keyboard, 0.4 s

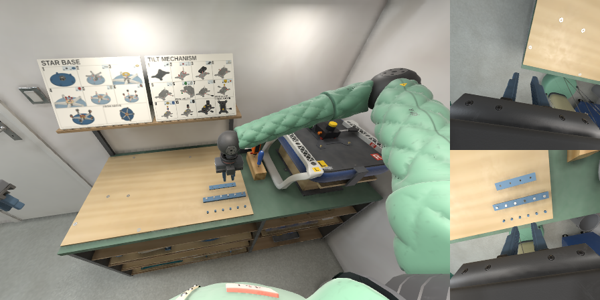R 18 557 408, 1 100 0, 99 -1 16, 26. L -745 509 249, 0 100 0, 99 0 16, 26. Base. Head -6 43. Camera 1527, 0 69 73, 100 0 0

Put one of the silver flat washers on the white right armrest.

R> a95 f39 s32
